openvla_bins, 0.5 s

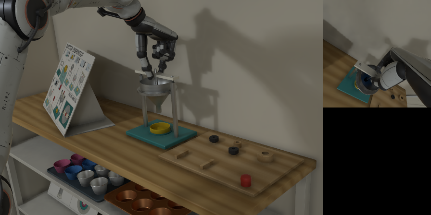R -18 -116 1296, 8 94 33, 74 -28 62, 11, tips 21 43 176, 22 86 178, 9 64 89, -14 60 80, -31 59 72. Camera 539, -8 -94 -33

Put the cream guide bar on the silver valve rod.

129 137 131 128 128 128 0 128 128 128 128 128 128 128 128 128 128 128 128 128 128 128
